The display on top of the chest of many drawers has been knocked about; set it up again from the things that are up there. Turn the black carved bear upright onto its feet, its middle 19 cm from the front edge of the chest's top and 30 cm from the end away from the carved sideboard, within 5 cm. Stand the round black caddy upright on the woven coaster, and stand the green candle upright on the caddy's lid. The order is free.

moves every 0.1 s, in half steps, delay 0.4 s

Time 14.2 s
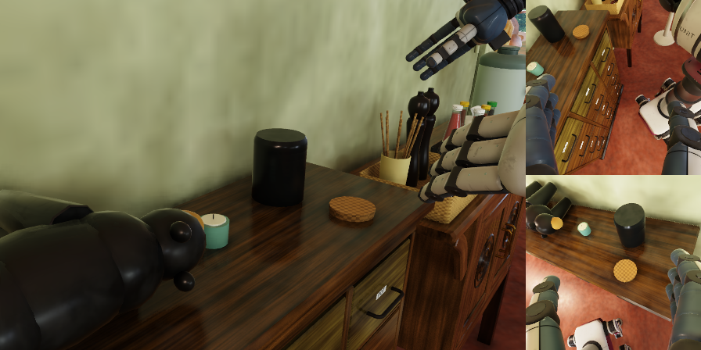C519 R572530483426567498514519597126t500425645i523574647m500574647r477574647e596490408 L554540347516563576589523461126t500576645i523426647m500426647r477426647e609508256

hold
R490506503501498497500
R473514509501496495500
R449524516504494491500
R429534521506492487500e452526512
R416540524510492485500e444534515
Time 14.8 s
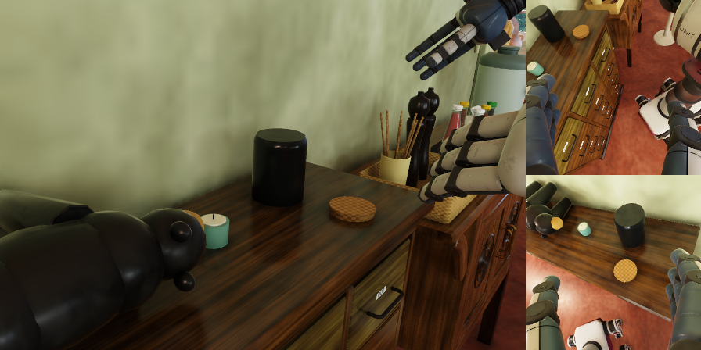C519 R572530483426567497514519597126t500425645i523574647m500574647r477574647e596490408 L554540347516563576589523461126t500576645i523426647m500426647r477426647e609508256

R413544526510490485500e444536519
R411544527509490483500e448538522
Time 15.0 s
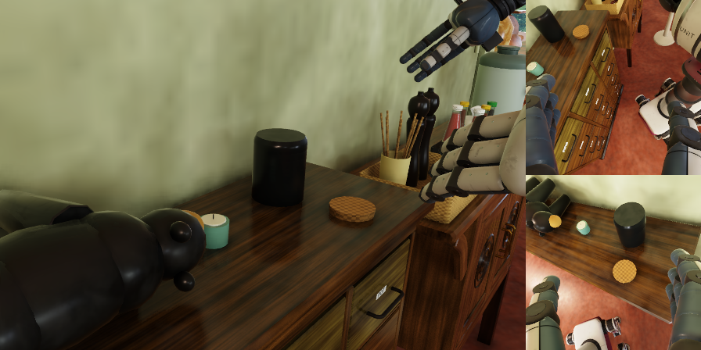C519 R568532484428569497512518598126t500425645i523574647m500574647r477574647e595491408 L554540346516563576589523461126t500576645i523426647m500426647r477426647e609508256

R412544528509490483500e449540523
R410542528510490485500e451542524
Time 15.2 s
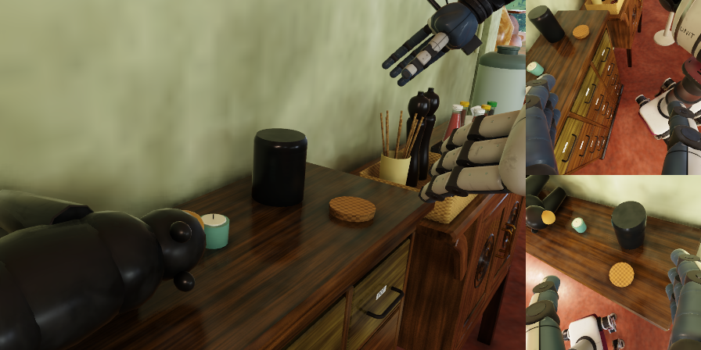C519 R560536487432573496510515598126t500425645i523574647m500574647r477574647e590493410 L554540347516563576589523461126t500576645i523426647m500426647r477426647e609508256

R409544526510490485500e453542527
R412542524508490486500e459542529
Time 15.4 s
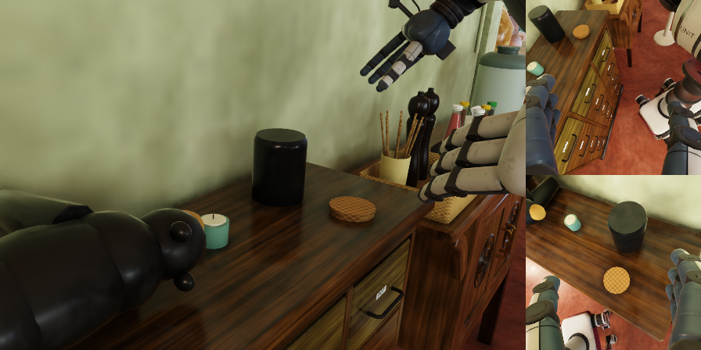C519 R551541490436577496507511599126t500425645i523574647m500574647r477574647e584497412 L554540346516563576589523461126t500576645i523426647m500426647r477426647e609508256

R419540524508492486500e462542530
R435532520507494489500e471534526
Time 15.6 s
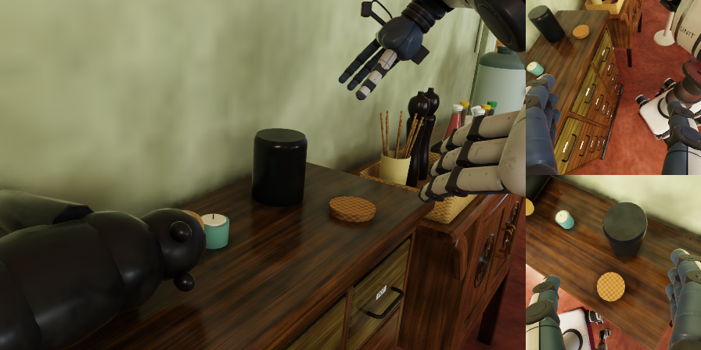C519 R542546493442581496504508600126t500425645i523574647m500574647r477574647e578501415 L554540347516563576589523461126t500576645i523426647m500426647r477426647e610508256

R453522514505496492500e481524518
R475512508502498496500
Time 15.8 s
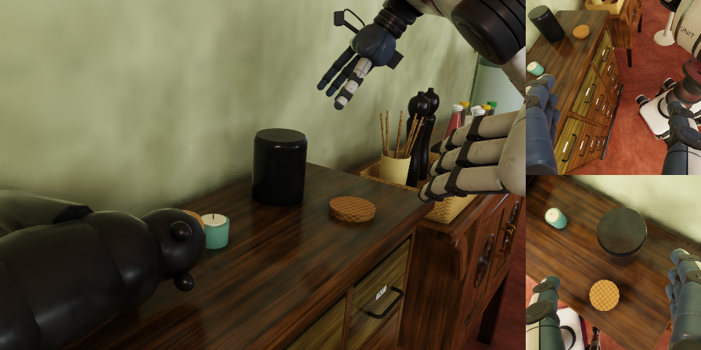C519 R532550495447585496500504600126t500425645i523574647m500574647r477574647e573506418 L554540346516563576589523461126t500576645i523426647m500426647r477426647e610508256

R490504503502498499500
hold
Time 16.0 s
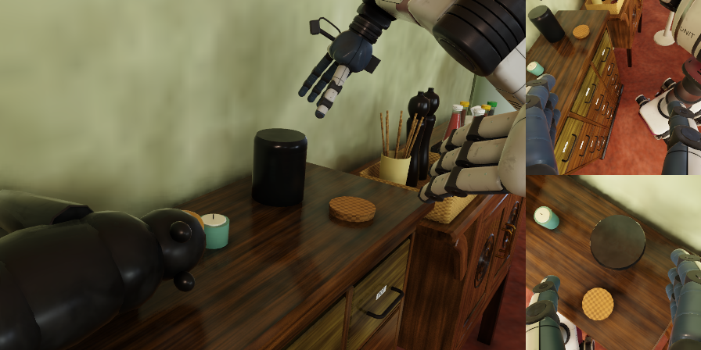C519 R524555498452588497497502600126t500425645i523574647m500574647r477574647e569510421 L554540347516563576589523461126t500576645i523426647m500426647r477426647e610508256

hold
R493514500
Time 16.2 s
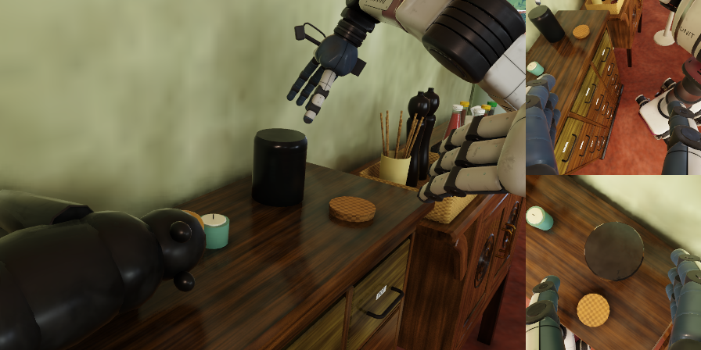C519 R520557499455589497496501600126t500425645i523574647m500574647r477574647e567513424 L554540347516563576589523461126t500576645i523426647m500426647r477426647e610508256

R484530500
R475546501
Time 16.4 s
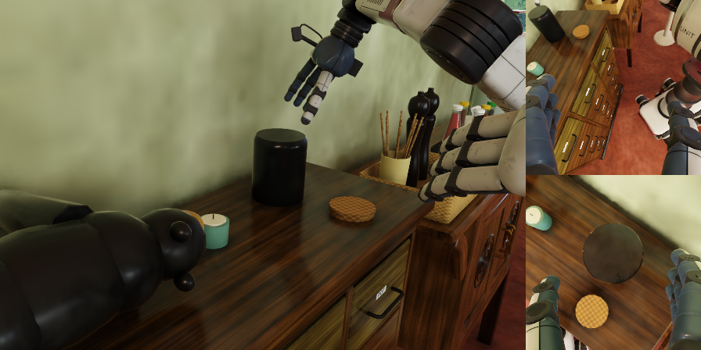C519 R519557499455589498495500600126t500425645i523574647m500574647r477574647e566514424 L554540347516563576589523461126t500576645i523426647m500426647r477426647e609508256

R469556499501502502500e479532496
R469558499
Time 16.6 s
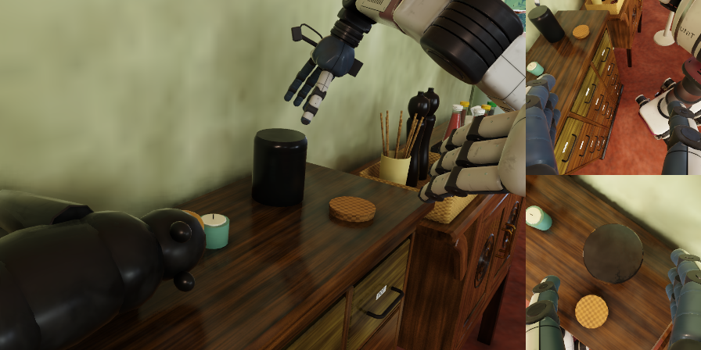C519 R519557499455589498495500600126t500425645i523574647m500574647r477574647e566514424 L554540346516563576589523461126t500576645i523426647m500426647r477426647e609508256

R474550499
R479536501
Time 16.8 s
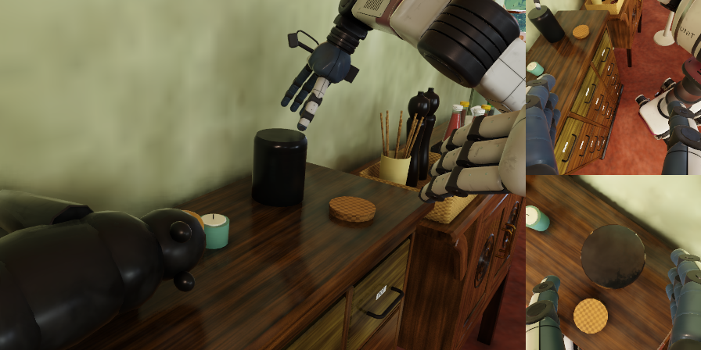C519 R517561499455589498495500600126t500425645i523574647m500574647r477574647e565515424 L554540346516563576589523461126t500576645i523426647m500426647r477426647e609508256

R486526499
R493516500
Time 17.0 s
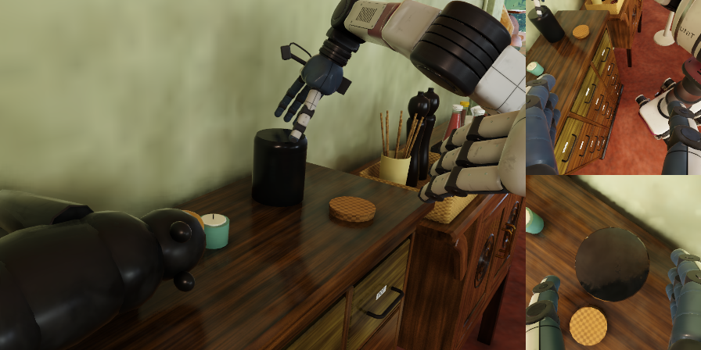C519 R513569499454589498496500600126t500425645i523574647m500574647r477574647e562520424 L554540347516563576589523461126t500576645i523426647m500426647r477426647e609508256

hold
hold
